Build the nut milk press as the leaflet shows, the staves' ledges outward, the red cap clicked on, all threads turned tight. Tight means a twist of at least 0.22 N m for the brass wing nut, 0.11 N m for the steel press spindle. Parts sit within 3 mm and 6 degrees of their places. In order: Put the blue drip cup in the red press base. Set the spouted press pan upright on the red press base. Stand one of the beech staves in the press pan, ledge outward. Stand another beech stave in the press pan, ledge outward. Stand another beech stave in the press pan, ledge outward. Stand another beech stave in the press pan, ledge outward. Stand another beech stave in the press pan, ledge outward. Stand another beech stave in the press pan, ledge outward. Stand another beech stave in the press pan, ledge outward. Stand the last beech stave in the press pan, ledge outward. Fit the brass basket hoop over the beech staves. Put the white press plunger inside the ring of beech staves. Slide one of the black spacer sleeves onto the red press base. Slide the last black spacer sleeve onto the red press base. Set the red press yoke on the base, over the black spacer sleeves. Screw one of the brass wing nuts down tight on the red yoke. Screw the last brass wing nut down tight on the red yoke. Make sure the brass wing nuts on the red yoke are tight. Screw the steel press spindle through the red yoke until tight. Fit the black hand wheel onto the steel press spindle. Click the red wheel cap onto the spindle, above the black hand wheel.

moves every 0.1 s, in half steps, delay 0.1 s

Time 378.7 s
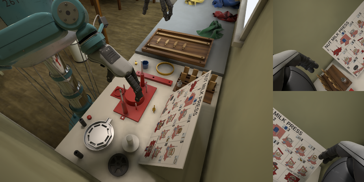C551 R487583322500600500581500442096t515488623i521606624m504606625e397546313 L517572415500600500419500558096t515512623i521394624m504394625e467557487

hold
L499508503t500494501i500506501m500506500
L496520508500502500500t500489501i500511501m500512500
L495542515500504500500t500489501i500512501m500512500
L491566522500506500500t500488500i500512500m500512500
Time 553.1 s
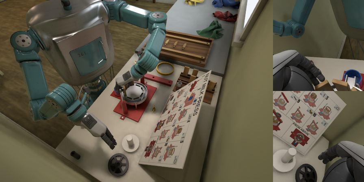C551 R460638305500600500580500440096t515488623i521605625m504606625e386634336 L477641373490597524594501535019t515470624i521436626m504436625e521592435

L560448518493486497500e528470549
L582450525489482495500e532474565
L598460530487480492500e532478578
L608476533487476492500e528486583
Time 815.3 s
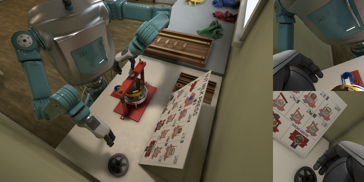C551 R463638304500600500580500440033t515523625i521571625m504571625e389634336 L481621380500600500600500498039t522480624i521426625m504426625e527585441

L512500482t494504500e493492487
L502500479t493501500
L495500479t494498500
L489502481t495495500
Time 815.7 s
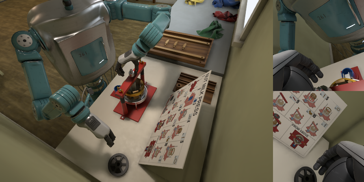C551 R463638304500600500580500440033t515523625i521571625m504571625e389634336 L483621376500600500600500498047t517488625i521426625m504426625e526584439

L482502486t497493500
L478502494t499492500
L477500499t501491499
L477500506t503491499
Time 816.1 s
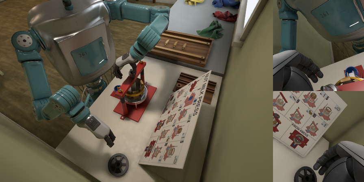C551 R463638304500600500580500440033t515523625i521571625m504571625e389634336 L481621373500600500600500498046t510487625i521426625m504426625e524584436

L478500514t505491499
L485500521t507492500
L493502525t508495500
L502502526t509499501
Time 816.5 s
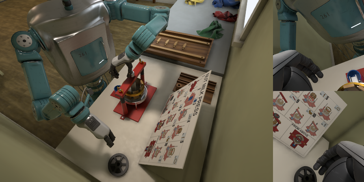C551 R463638304500600500580500440033t515523625i521571625m504571625e389634336 L477621375500600500600500497036t509477623i521426625m504426625e524584436

L509504526t509503501
L518504522t510507502
L523504515t507510502
L526502506t503511501
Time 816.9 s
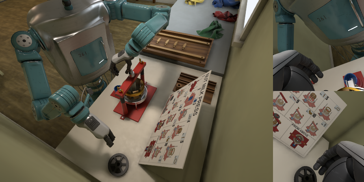C551 R463638304500600500580500440033t515523625i521571625m504571625e389634336 L477621379500600500600500497031t518471623i521426625m504426625e526585440

L523502498t499511501e503496508
L520502490t497508500
L515502487t496506500
L509502481t495503500
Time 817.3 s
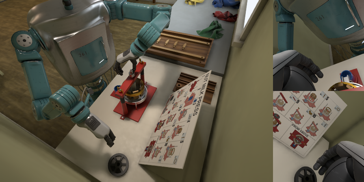C551 R463638304500600500580500440033t515523625i521571625m504571625e389634336 L482622379500600500600500498042t522483625i521426625m504426625e527585441

L502500479t494500500
L495500479t494498500
L489500481t494495500
L481500487t495493499
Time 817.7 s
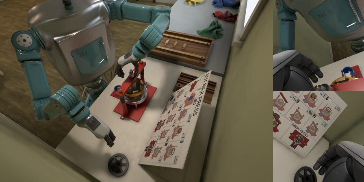C551 R463638304500600500580500440033t515523625i521571625m504571625e389634336 L483622375500600500600500498047t517488625i521426625m504426625e525585438

L477500492t497491499
L476500500t500490499
L476500508t503490500
L481500514t505492500
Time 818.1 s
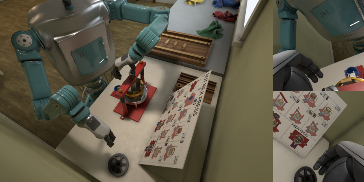C551 R463638304500600500580500440033t515523625i521571625m504571625e389634336 L480622373500600500600500498043t509484624i521426625m504426625e524585435

L485502521t507493500
L493502525t509496500
L503504525t510500501e512496521
L512504523t510503501
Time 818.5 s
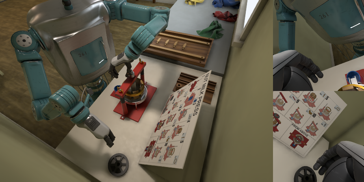C551 R463638304500600500580500440033t515523625i521571625m504571625e389634336 L476622376500600500600500497033t510474623i521426625m504426625e525585437

L521504522t509507501
L523504515t506510501
L526504506t503511501
L526502498t499511501
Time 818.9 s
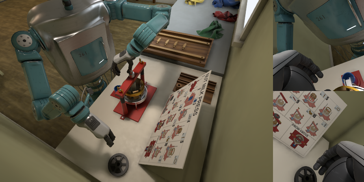C551 R463638304500600500580500440033t515523625i521571625m504571625e389634336 L479622380500600500600500497032t521473623i521426625m504426625e527585441

L524502492t496510501
L521502488t495505501
L519502482500498500500t494502500
L514500485500476500500t495499500
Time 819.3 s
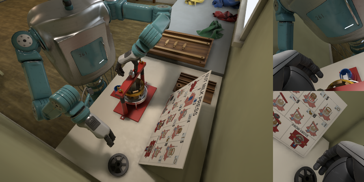C551 R463638304500600500580500440033t515523625i521571625m504571625e389634336 L484623379500600500600500498044t519485625i521426625m504426625e527585441

L505500494500452500500t498497500
L503500500500440500500t499496500e522488551
L503500500500438500500
L504500499500438500500
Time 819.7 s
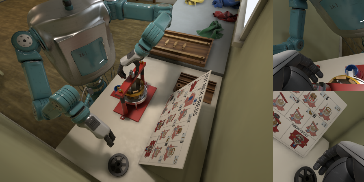C551 R463638304500600500580500440033t515523625i521571625m504571625e389634336 L485623377500600500596500526042t515482625i521426625m504426625e530585447

L503500500500438500500
L503500500500436500500
L503500500500436500500
L503500500498438501500e505470534
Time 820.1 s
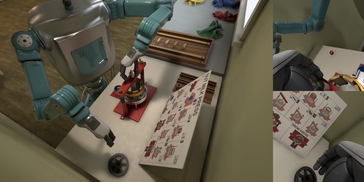C551 R463638304500600500580500440033t515523625i521571625m504571625e389634336 L486623376500600500574500567040t515481625i521426625m504426625e532581456

L503500500498438501500
L501500502501436502500
L501500502501438502500
L502500499500460500500
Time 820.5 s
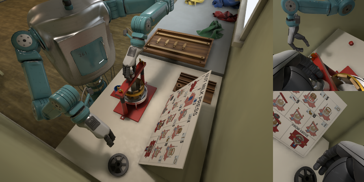C551 R463638304500600500580500440033t515523625i521571625m504571625e389634336 L487623377500600500537500593040t515481625i521426625m504426625e533575461

L502498499498484501500
hold
L500500500
hold
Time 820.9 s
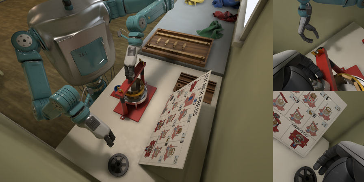C551 R463638304500600500580500440033t515523625i521571625m504571625e389634336 L487623377499600499519501598040t515481625i521426625m504426625e533574461

L509500489
L519498479502500499500
L519500472
L509500469
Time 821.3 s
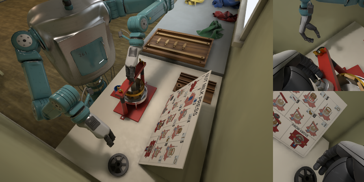C551 R463638304500600500580500440033t515523625i521571625m504571625e389634336 L489623374500600500519500598040t515481625i521426625m504426625e533574460

L497500472
L490500475
L485500479
L481500484t505495499
